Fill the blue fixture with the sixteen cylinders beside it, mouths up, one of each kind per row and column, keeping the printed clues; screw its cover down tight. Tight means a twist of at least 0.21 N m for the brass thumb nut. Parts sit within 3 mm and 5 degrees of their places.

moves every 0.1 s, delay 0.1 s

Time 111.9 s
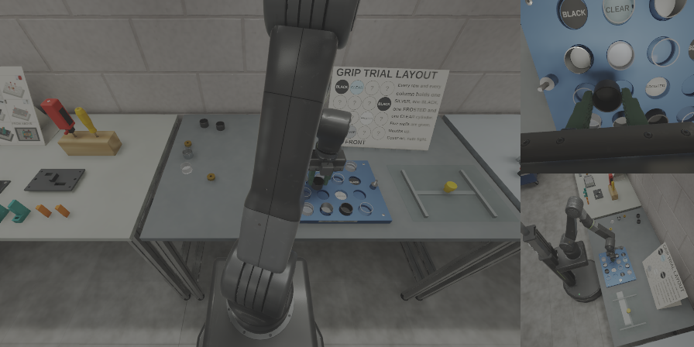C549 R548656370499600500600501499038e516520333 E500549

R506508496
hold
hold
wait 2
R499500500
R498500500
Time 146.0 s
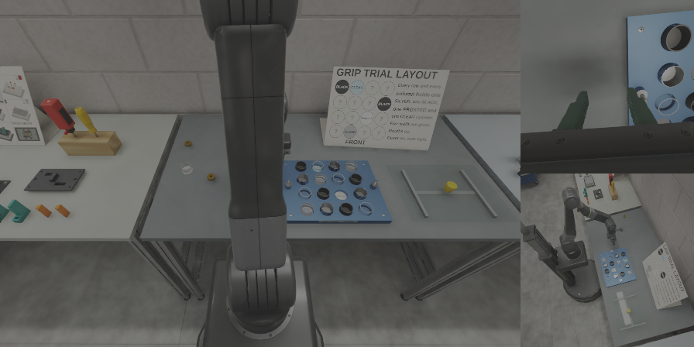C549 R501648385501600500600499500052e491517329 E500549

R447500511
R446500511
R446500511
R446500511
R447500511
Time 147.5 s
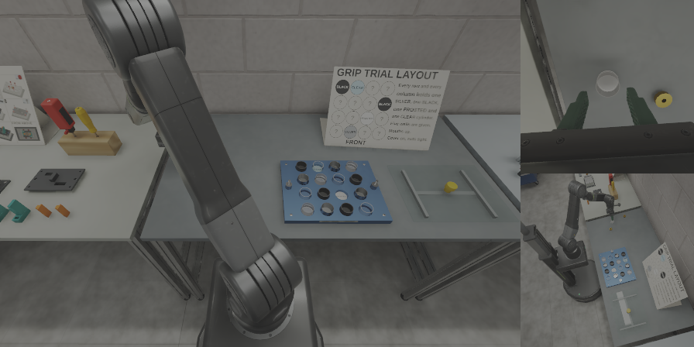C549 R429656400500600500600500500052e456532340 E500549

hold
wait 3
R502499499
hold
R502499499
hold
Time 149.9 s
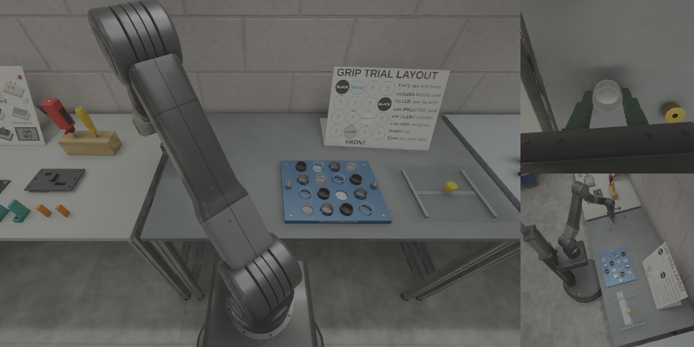C549 R429666401500600500600500500038e453537345 E500549

R503483498
R507468497
R519461495
R532463492
R544474489
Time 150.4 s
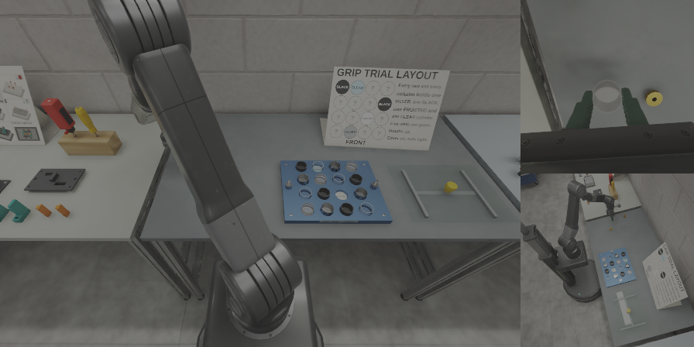C549 R437651399500600500600500500038e462527337 E500549

R550485488
R553494487
R554498487
R554499487
R554499487
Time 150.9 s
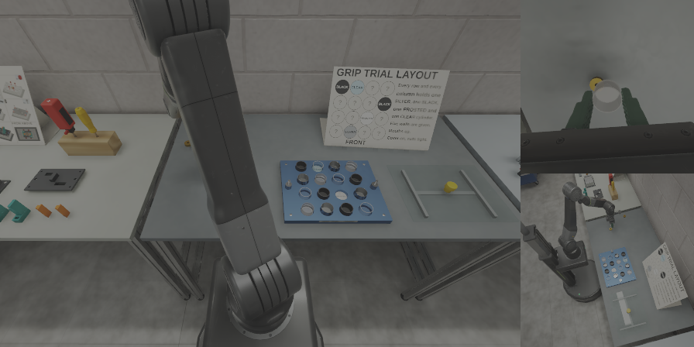C549 R465647392499600500600501500038e477520331 E500549

R554500487
R554500487
R554500487
R554499487
R554499487
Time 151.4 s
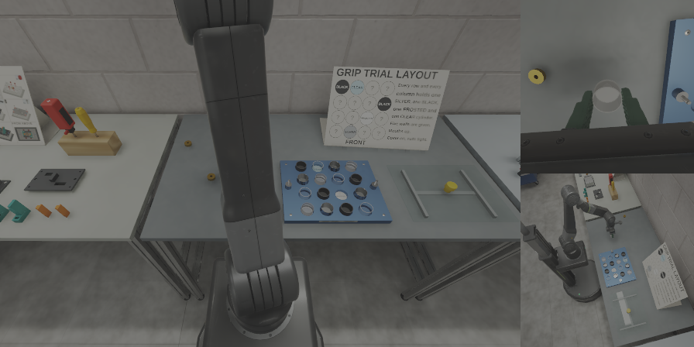C549 R494647385499600500600501500038e489516328 E500549

R554499487
R554500487
R553500487
R553500487
R554500487
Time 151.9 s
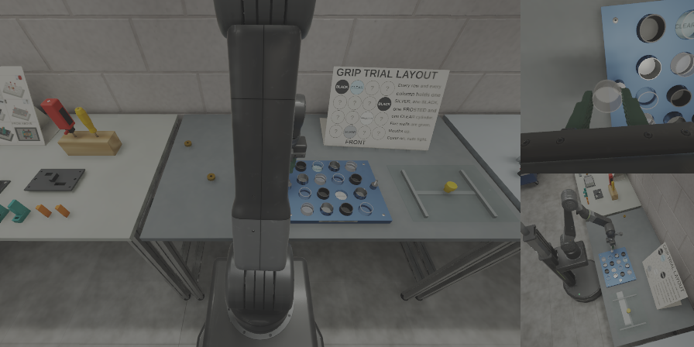C549 R523647378499600500600501500038e501515326 E500549

R554500488
R554500488
R554501488
R554503488
R552509488
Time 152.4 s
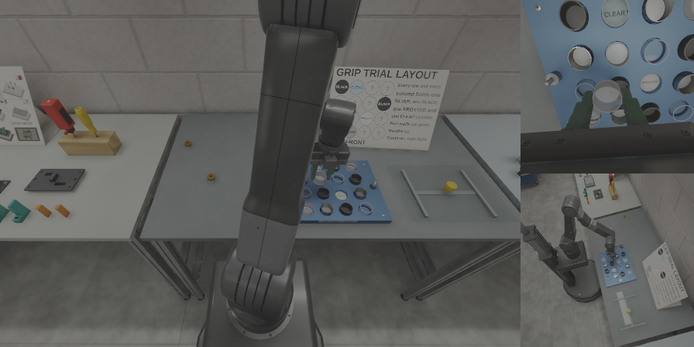C549 R552648372499600500600501500038e515517327 E500549

R547517489
R533524493
R517527497
R506518499
hold
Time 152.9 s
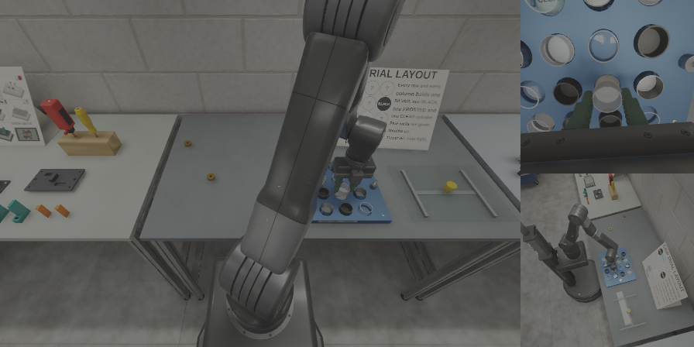C549 R566659368500600500600500500038e526524335 E500549

hold
R499499500
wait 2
R498500500
hold
R498500500
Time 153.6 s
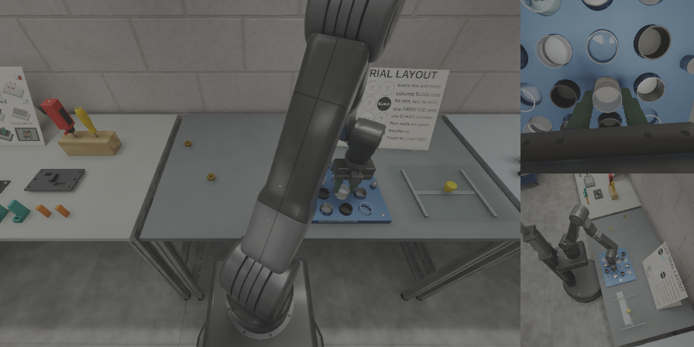C549 R566659368500600500600500500038e527524335 E500549

hold
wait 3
R499502499
R499504499
R500505500
R500505500
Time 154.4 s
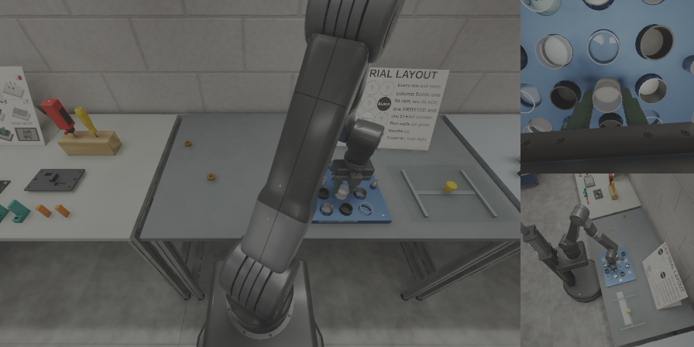C549 R566661368500600500600500500038e527524336 E500549

R499505499
R499505499
R499503499
R499501499
hold
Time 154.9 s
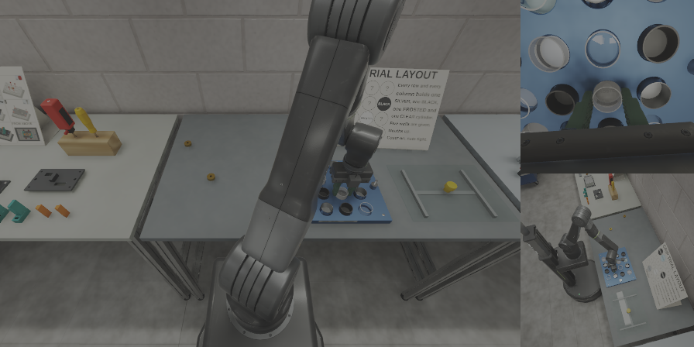C549 R566663368500600500600500500038e528526338 E500549

hold
R499499499500500500514
hold
hold
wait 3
R500492500
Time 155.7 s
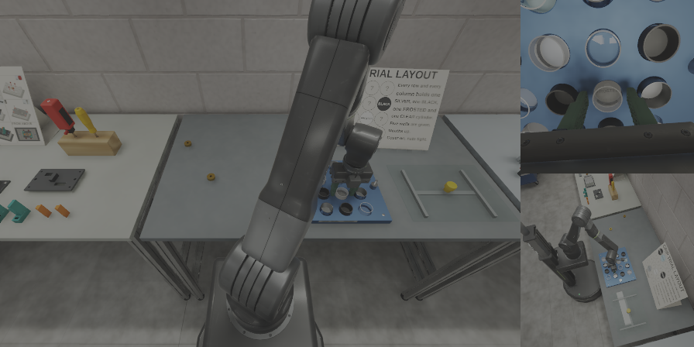C549 R566663368500600500600500500052e528526338 E500549

R502478500
R511469500
R526468501
R539475502
R547485502
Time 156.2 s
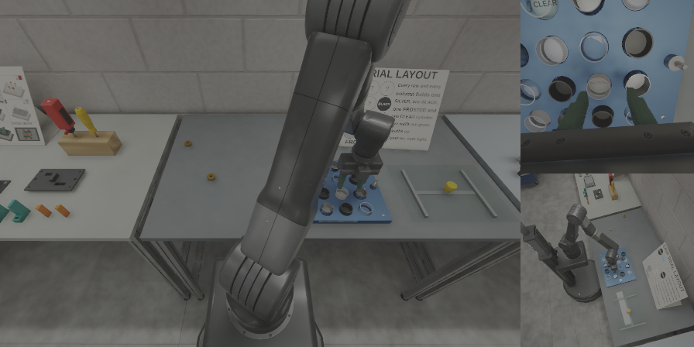C549 R574651369500600500600500500052e528522331 E500549

R549493502
R550497502
R550498502
R550498502
R550498502
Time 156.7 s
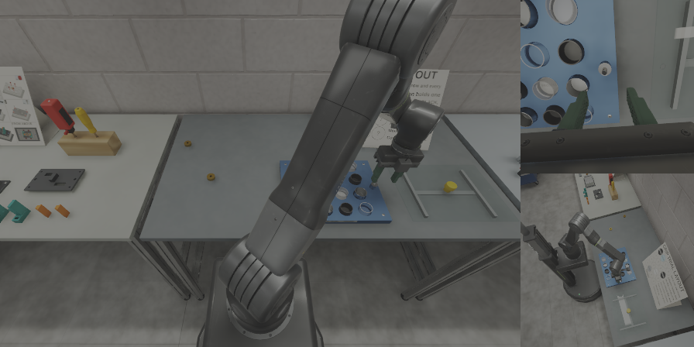C549 R601648370499600500600501500052e543530333 E500549

R550499502
R550499502
R550499502500500499500
R550498502
R549498502
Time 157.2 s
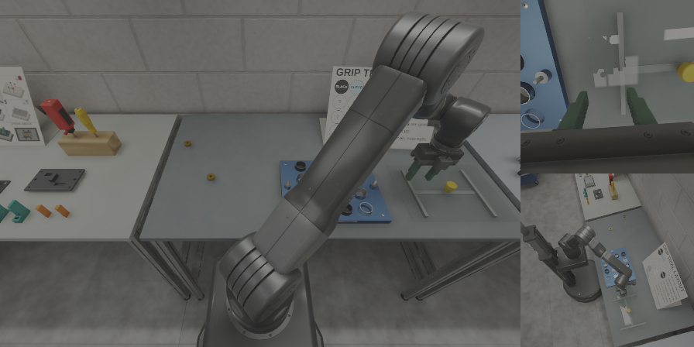C549 R629647372500600500600500500052e559543336 E500549

R549499502
R550501503
R544504502
R531508501
R517508500
